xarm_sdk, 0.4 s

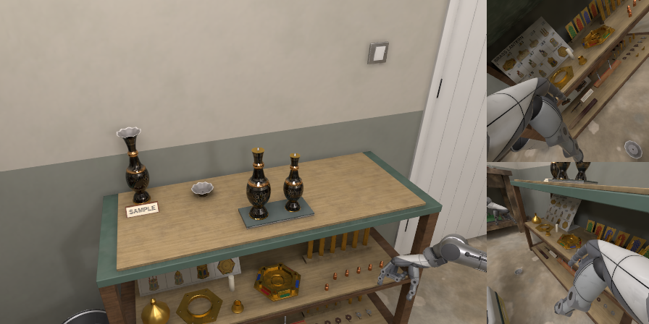R 494 -323 627, -25 43 -87, 87 50 0, 53, tips 11 3 134, 16 99 136, 7 47 80, -11 44 71. L 504 359 516, 0 0 -100, -97 26 0, 73, tips 9 10 133, 17 -111 135, 7 -47 80, -11 -43 71. Base. Camera -200 371 1593, 85 -23 -48, -28 -96 -3
right.set_servo_cartesian([494.3, -323.1, 626.9, -179.8, -29.9, 119.9])
right.set_gripper_position(438)
right.move_thumb(10.8, 3.0, 134.1)
right.move_index(16.3, 98.6, 135.6)
right.move_middle(6.9, 46.7, 80.2)
right.move_ring(-10.6, 43.6, 71.3)
left.set_servo_cartesian([503.9, 358.5, 516.2, 179.9, 0.2, -105.1])
left.set_gripper_position(597)
left.move_thumb(8.8, 9.9, 133.1)
left.move_index(16.7, -111.3, 134.6)
left.move_middle(6.9, -47.0, 80.2)
left.move_ring(-10.7, -43.3, 70.8)
base.move(0.0, 0.0, 0.0)

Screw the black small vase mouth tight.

right.set_servo_cartesian([494.1, -322.7, 626.0, -179.8, -29.9, 119.9])
right.move_thumb(11.1, 3.0, 134.1)
right.move_index(16.4, 98.2, 135.6)
right.move_middle(6.9, 46.7, 79.6)
right.move_ring(-10.6, 43.5, 70.7)
left.set_servo_cartesian([490.6, 347.9, 448.9, 179.9, 0.2, -105.1])
left.set_gripper_position(579)
left.move_thumb(8.8, 6.9, 134.1)
left.move_index(15.7, -109.3, 135.6)
left.move_middle(6.9, -47.5, 80.1)
left.move_ring(-10.5, -43.7, 70.4)
base.move(-0.1, 0.0, 0.0)
